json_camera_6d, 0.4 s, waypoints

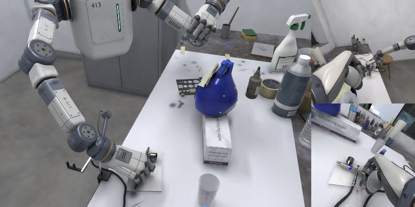R -40 209 762, 24 66 71, 94 3 -34, 0, tips 15 35 106, 19 55 108, 6 45 63, -10 43 56, -22 42 51. L 86 -192 779, -60 75 29, 6 -32 95, 0, tips 21 -44 80, 17 -47 124, 6 -44 75, -10 -40 66, -23 -39 59. Camera 642, 0 -79 -62
{"right": {"position": [-0.040, 0.209, 0.762], "rotation": [0.249, -0.750, 0.613, 0.939, 0.031, -0.343], "gripper": 0.000, "thumb": [0.015, 0.035, 0.106], "index": [0.019, 0.055, 0.108], "middle": [0.006, 0.045, 0.063], "ring": [-0.010, 0.043, 0.056], "little": [-0.022, 0.042, 0.051]}, "left": {"position": [0.086, -0.192, 0.779], "rotation": [-0.797, -0.584, -0.152, 0.055, -0.322, 0.945], "gripper": 0.000, "thumb": [0.021, -0.044, 0.080], "index": [0.017, -0.047, 0.124], "middle": [0.006, -0.044, 0.075], "ring": [-0.010, -0.040, 0.066], "little": [-0.023, -0.039, 0.059]}}

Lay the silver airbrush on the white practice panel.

{"right": {"position": [-0.040, 0.211, 0.763], "rotation": [0.248, -0.750, 0.614, 0.939, 0.030, -0.343], "gripper": 0.001, "thumb": [0.015, 0.041, 0.103], "index": [0.020, 0.049, 0.105], "middle": [0.006, 0.044, 0.065], "ring": [-0.010, 0.043, 0.056], "little": [-0.021, 0.042, 0.051]}, "left": {"position": [0.086, -0.192, 0.779], "rotation": [-0.797, -0.584, -0.152, 0.055, -0.322, 0.945], "gripper": 0.000, "thumb": [0.021, -0.044, 0.080], "index": [0.017, -0.048, 0.125], "middle": [0.006, -0.044, 0.075], "ring": [-0.010, -0.040, 0.066], "little": [-0.022, -0.039, 0.059]}}
